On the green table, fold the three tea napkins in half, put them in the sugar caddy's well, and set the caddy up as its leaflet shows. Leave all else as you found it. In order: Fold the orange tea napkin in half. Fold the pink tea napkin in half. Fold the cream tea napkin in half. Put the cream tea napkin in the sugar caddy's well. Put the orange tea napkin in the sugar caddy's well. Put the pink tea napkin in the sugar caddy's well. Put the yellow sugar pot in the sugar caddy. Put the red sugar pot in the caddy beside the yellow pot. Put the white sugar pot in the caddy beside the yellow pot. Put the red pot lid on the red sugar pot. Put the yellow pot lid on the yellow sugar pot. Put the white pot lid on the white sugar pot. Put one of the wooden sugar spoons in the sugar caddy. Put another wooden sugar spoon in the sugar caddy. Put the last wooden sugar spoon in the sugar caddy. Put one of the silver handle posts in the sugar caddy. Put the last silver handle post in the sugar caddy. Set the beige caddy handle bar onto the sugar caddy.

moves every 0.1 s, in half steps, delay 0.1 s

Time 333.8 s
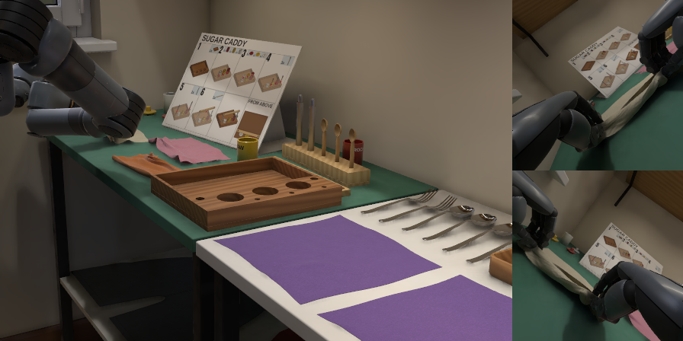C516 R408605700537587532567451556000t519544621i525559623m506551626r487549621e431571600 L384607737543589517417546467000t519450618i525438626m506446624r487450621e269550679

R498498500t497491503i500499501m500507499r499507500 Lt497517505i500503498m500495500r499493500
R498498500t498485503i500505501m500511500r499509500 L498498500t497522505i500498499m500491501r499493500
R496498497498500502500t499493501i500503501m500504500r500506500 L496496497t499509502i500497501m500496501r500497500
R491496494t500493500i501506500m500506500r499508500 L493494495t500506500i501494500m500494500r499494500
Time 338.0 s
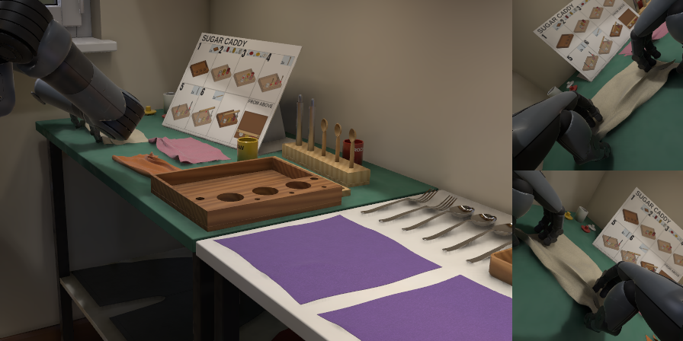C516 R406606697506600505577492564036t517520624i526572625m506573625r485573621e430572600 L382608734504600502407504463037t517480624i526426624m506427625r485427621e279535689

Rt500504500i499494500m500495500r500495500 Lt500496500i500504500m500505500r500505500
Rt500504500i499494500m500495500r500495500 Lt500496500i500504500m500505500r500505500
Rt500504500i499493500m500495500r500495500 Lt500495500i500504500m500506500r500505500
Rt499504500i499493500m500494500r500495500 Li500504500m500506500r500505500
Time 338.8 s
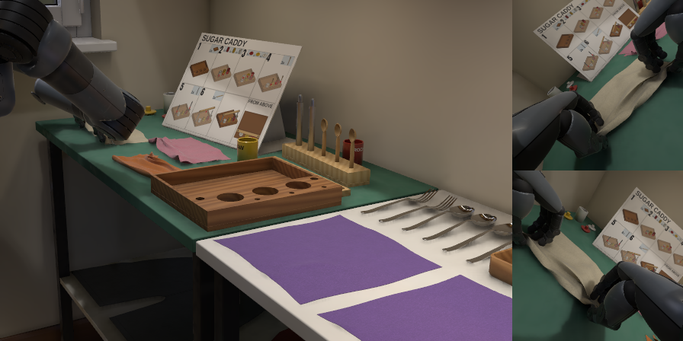C516 R406606697506600505577492564012t517529624i524556625m506560625r486561621e430572600 L382608734504600502407504463014t517469624i525436625m506441625r486440621e279535689

Rt500505500m500494500r500495500 Lt500495500i500505500m500506500r501506500
Rt500505500i500495499m500494499r500495500 Lt500495500i500505500m500506500r501506500
Rt500505500m500494499r500495500 Lt500495500i500505500m500506500r501506500
Rt500506500m500495500r500495500 Lt500494500i500505500m500505499r500505499
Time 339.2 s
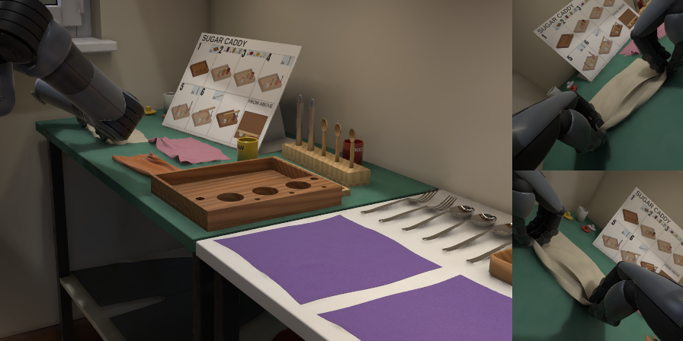C516 R406606697506600505577492564001t517534624i524550625m506553625r487556621e430572600 L382608734504600502407504463004t517464624i525441625m506447625r487446621e279535689

Rt500507499r500495500 Lt500493499i499505500
Rr500496500 Lt500494499i499506499
Rt502518494i499491497m500495497 Lt500497499i499507499r500501500
Rt504532486i499482492m500491494 Li499507498
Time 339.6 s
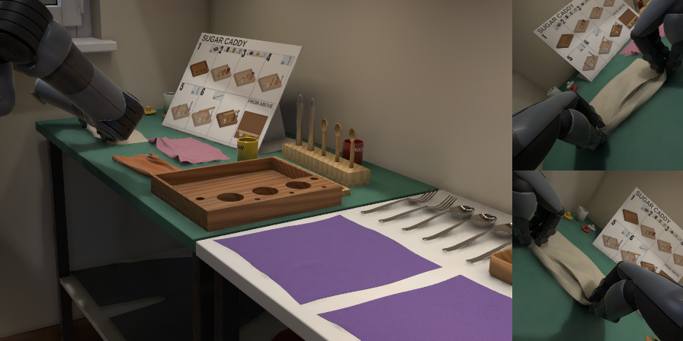C516 R406606697506600505577492564000t516536625i524550625m506549626r487549621e430572600 L382608734504600502407504463000t517462625i524445625m506449626r487452621e279535689

Rt507542477i498476487m500487492 Lt502480493i499510496m500508496
Rm500488493 Lt504465485i499516492m500511494
Rt507539478 Lt507455476i498522488m500515492
Ri498477488 Lm500515491
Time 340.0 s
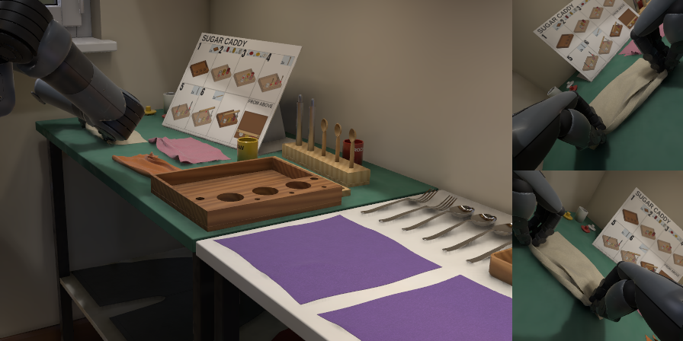C516 R406606697506600505577492564000t515540623i524550625m506548624r487548621e430572600 L382608734504600502407504463000t517462625i524447625m506449626r487453621e279535689

hold
hold
R500496500498500502500 L500494500
R500490500 L500488500
R502480500 L502478500
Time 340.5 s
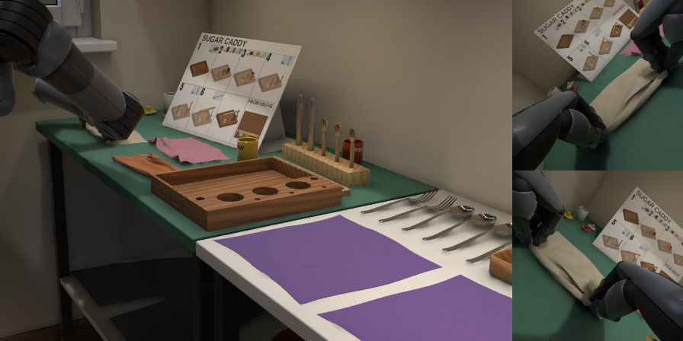C516 R406606697505600504577493564000t515541623i524550625m506548624r487548621e430572600 L382608734504600502407504463000t516461625i524447625m506448626r487453621e279535689

R502472500 L502472500
R504468501 L502468500500498500500
R504470501 L502470500
R502476502 L502476500
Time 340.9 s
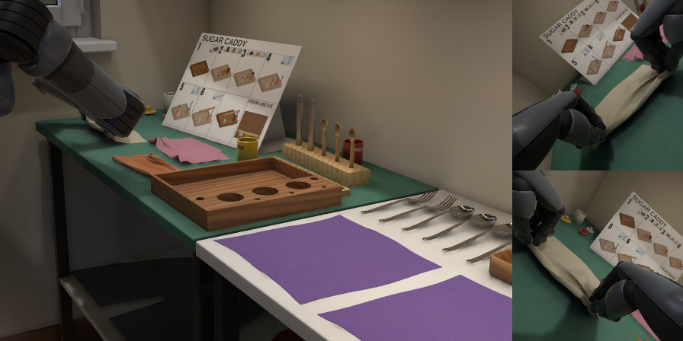C516 R407600697505600504577493564000t515541623i524550625m506548624r487548621e431570601 L382602734504600502407504463000t516461625i524447625m506448626r487453621e279532689

R500484502 L502484500
R500492500
hold
hold
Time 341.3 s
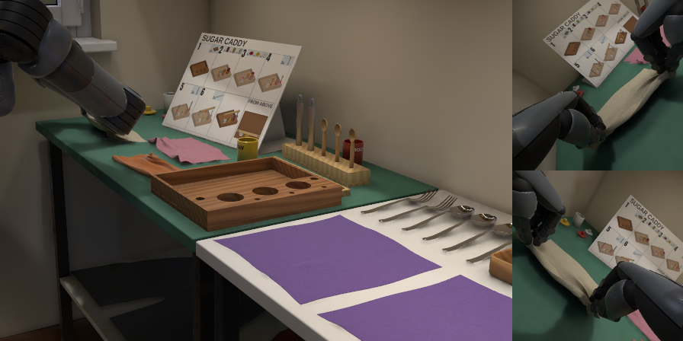C516 R407597697505600504577493564000t515541623i524550625m506548624r487548621e431569602 L382599734504600502407504463000t516461625i524447625m506448626r487453621e278531689

hold
R498494500e507490505 L500492500498502500500
R496484497500502502500e511482508 L500484500498504500500
R493468495500504502500e512476514 L502470500498508500500
R489458492500508502500e511468518 L502458500498512500500
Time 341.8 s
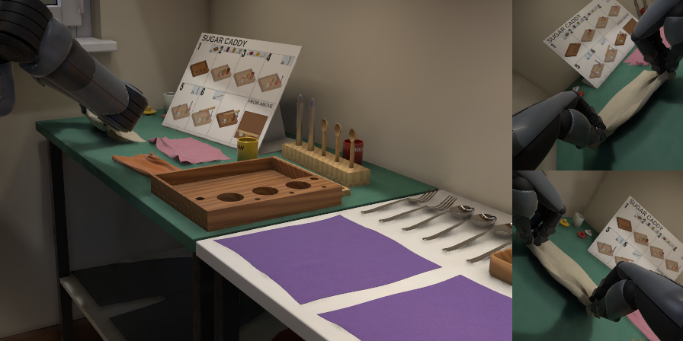C516 R407595697505600504577494563000t515541623i524550625m506548624r487548621e432568603 L383597735504600501407504464000t516461625i524447625m506448626r487453621e278530689

R483454491500510502500e510464522 L500452500498514502500
R480454488500512502500e506464523 L496454497498516502500
R472458487500514502500e497466526 L493458495498518502500
R464462485502516502500e491468525 L491462492498518502500
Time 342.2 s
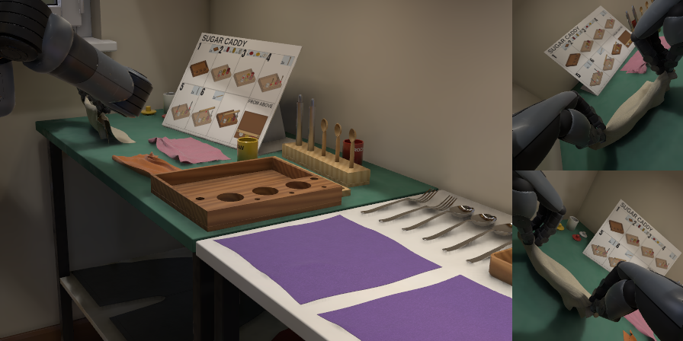C516 R403586695503600504582495558000t515541623i524550625m506548624r487548621e434561607 L383588734504600499404503473000t516461625i524447625m506448626r487453621e278526689

R459470482502516502500e489464528 L488470490498520502500
R455474481500518502500e494446533 L484474489498522502500
R453476481500520502500e501416539 L484476487498522502500
R453478481500520502500e499400538 L484476487498520502500
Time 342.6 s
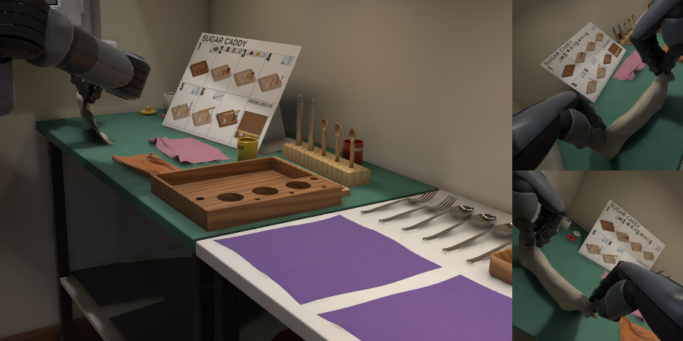C516 R394579692502600505588496547000t515541623i524550625m506548625r487548621e433552613 L380581732502600497401502488000t516461625i524447625m506448626r487453621e278522689

R455478480500520502500e490402535 L484478487497520504500
R453478479500520502500e478418529 L484478487497522504500
R455478481500518502500t508534480e471428525 L484478487498520502500
R458480484500516502500e472442517 L486480489500518502500
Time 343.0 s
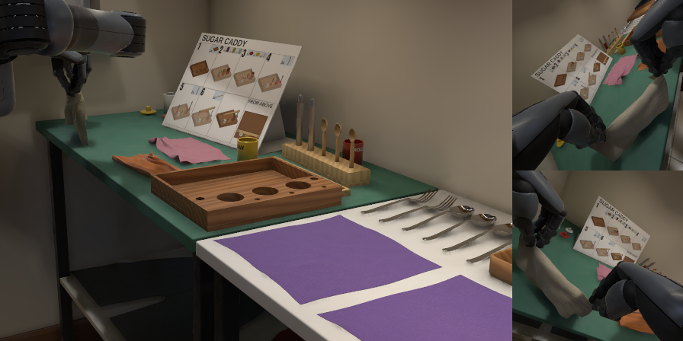C516 R383574687502600505594497533000t514544622i524549625m506548624r487548621e430532621 L376576729500600495400500504000t516461625i524447625m506448626r487453621e277521688

R470486486500512502500e477462512 L489486492500514502500
R481490490500508502500e487476506 L495490495500508500500
R492496497e493488503 L499498496498504500500
Re497494504
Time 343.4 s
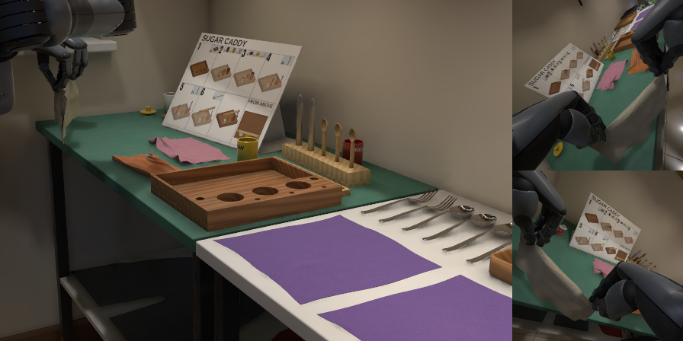C516 R376571684501600505597498524000t514544622i524549625m506549625r487548621e426522624 L374573728499600495401500514000t516461625i524447625m506448626r487453621e276519688

hold
hold
L498500500
hold
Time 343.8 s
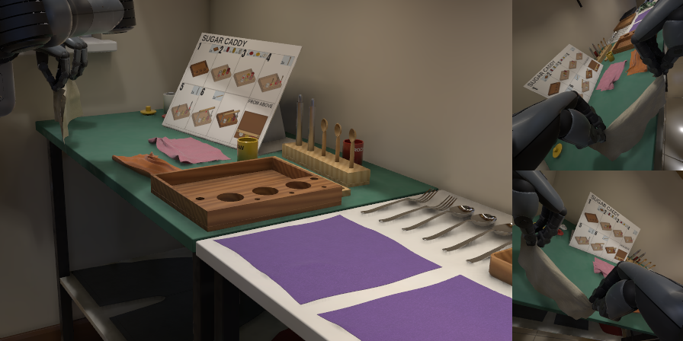C516 R376570685501600505597498524000t514544622i524549625m506549625r487548621e425521624 L374573727499600494401500515000t516461625i524447625m506448626r487453621e277520688

hold
hold
hold
hold
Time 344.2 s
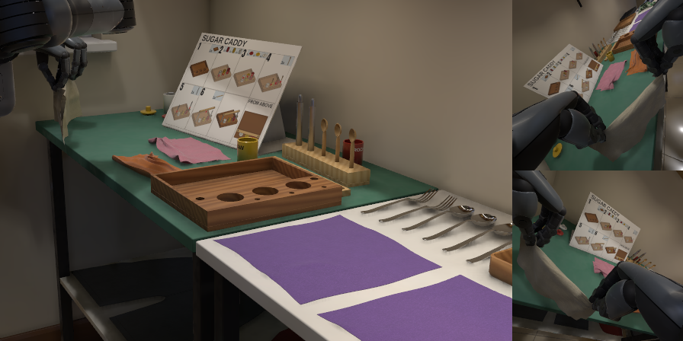C516 R376570685500600505597498524000t514544622i524549625m506549625r487548621e425521624 L374573727499600494401500515000t516461625i524447625m506448626r487453621e276520688

hold
B500500497
B500500490
B500500479
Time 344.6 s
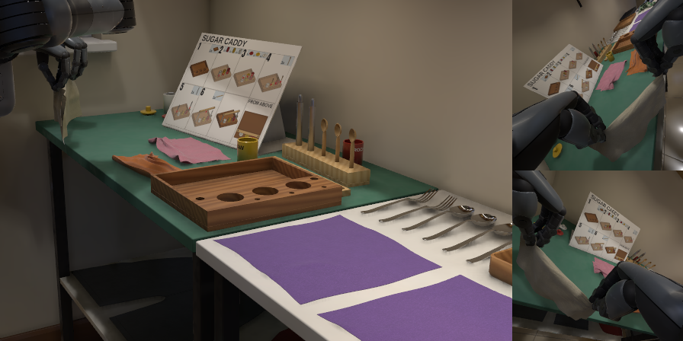C516 R376570684500600505597498524000t514544622i524549625m506549625r487548621e425521624 L374573727499600494401500516000t516461625i524447625m506448626r487453621e277520688

R502500498 L504498499 B500500467
B500500458
R504500499 B500500450
R502500498500502500500 L502500498 B500500443
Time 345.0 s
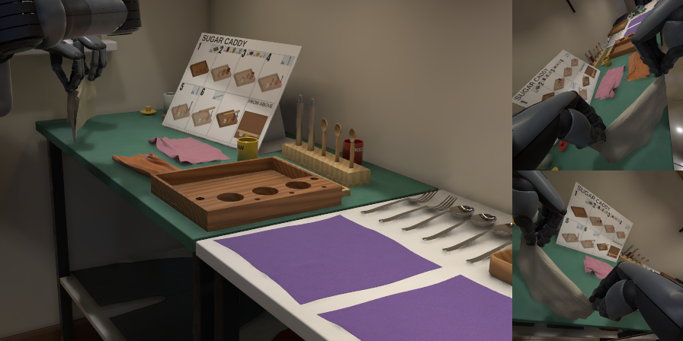C516 R388570680501600505599498513000t514544622i524550625m506549625r487548621e429522616 L390573723499600494403500526000t516461625i524447625m506448626r487453621e287520693

B500500437
B500500431
R502500498 B500500425
L502500498 B500500421
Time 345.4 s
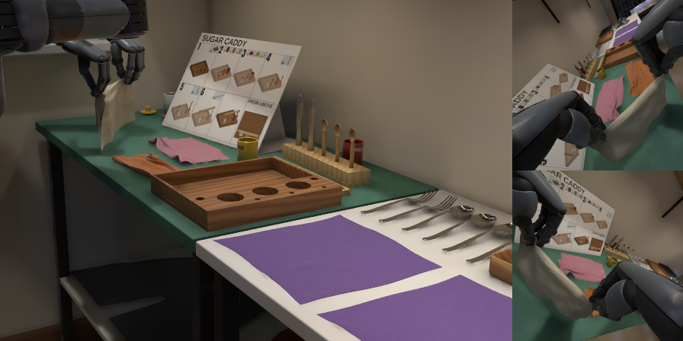C516 R407571669502600504600498493000t514544622i524550625m506549625r487548621e436522599 L418573711498600495410500544000t516461625i524447625m506448626r487453621e310520702

B500500418
B500500418
B500500419
B500500421
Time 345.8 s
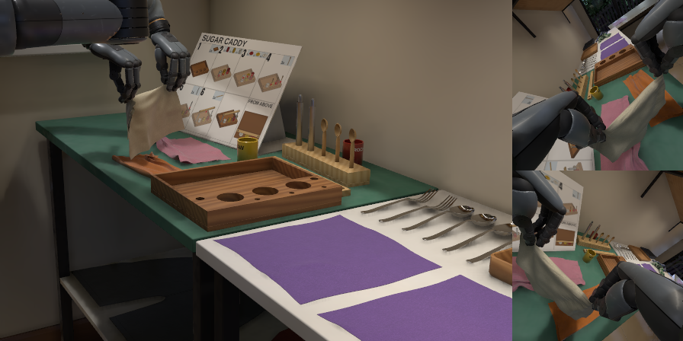C516 R429571650503600504595498469000t514544622i524550625m506549625r487548621e439522576 L450573688496600495423500564000t516461625i524447625m506448626r487453621e342520705

B500500425
B500500429
R498498500 L498498500 B500500434
B500500441
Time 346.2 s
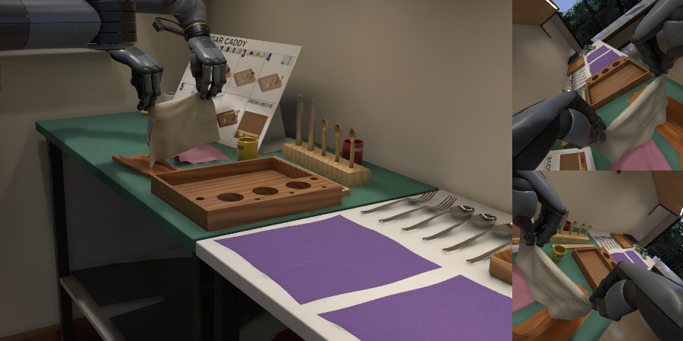C516 R444571629504600503586498449000t514544622i524550625m506549625r487548621e437522554 L472573661496600496440500580000t516461625i524447625m506448626r487453621e372520702

B500500449
L498500502 B500500458
R500500502 B500500467
B500500477
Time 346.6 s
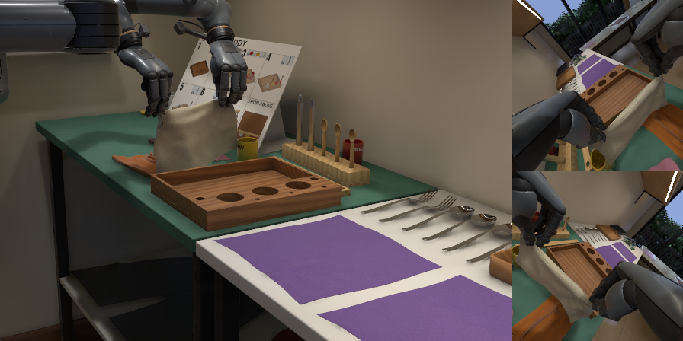C516 R450570615504600503578498438000t514545622i524550625m506549625r487548621e433522539 L483573643495600497451500587000t516461625i524447625m506448626r487453621e392520696

R498500502 L500500502 B500500487
R497500504 L499500504
hold
hold
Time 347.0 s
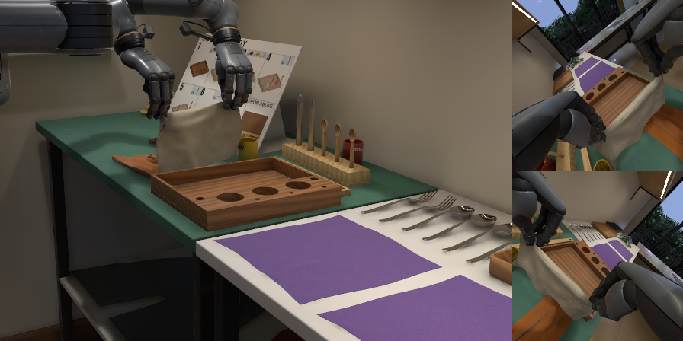C516 R452571610504600502575498434000t514545622i524550625m506549625r487548621e431522535 L486573637495600497455500589000t516461625i524447625m506448626r487453621e398520693

hold
hold
hold
hold
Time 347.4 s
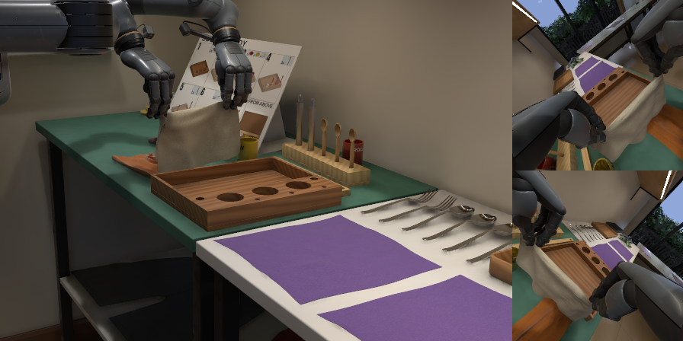C516 R452571610504600502575498434000t514545622i524550625m506549625r487548621e431522535 L486573637495600497455500589000t516461625i524447625m506448626r487453621e397520693

hold
hold
hold
hold
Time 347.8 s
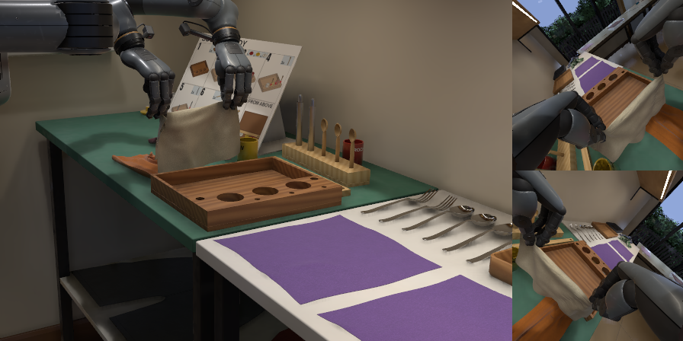C516 R452571610504600502575498434000t514545622i524550625m506549625r487548621e431522535 L486573637495600497455500589000t516461625i524447625m506448626r487453621e397520693

hold
hold
hold
hold
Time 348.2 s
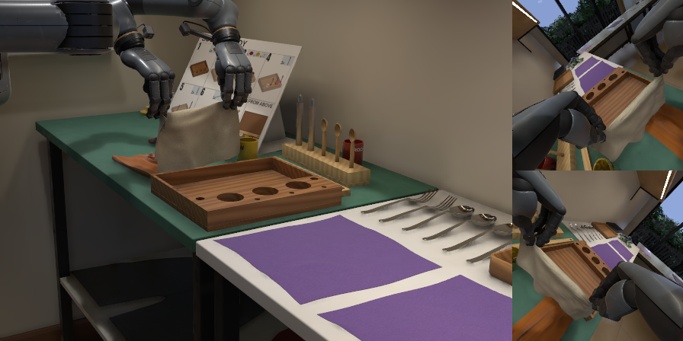C516 R452571610504600502575498434000t514545622i524550625m506549625r487548621e431522535 L486573637495600497455500589000t516461625i524447625m506448626r487453621e397520693

hold
hold
hold
R503502496500502500500 L503500494
R505504493e501486494 L508502489502502500500
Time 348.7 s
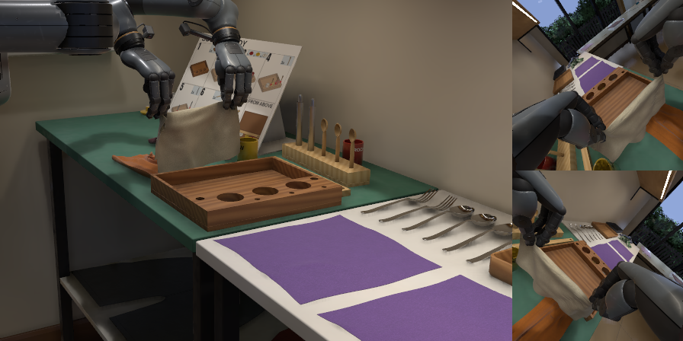C516 R452571610504600502575498434000t514545622i524550625m506549625r487548621e431522535 L486573637495600497455500589000t516461625i524447625m506448626r487453621e397520693

R511506486502506502500e502478490 L514506480504506501500
R514506480504508503500e504482480 L520508469504508501500
R516508477504510503500e503484482 L525508464504510501500
R519510475504510503500e502474480 L525510464506510503500
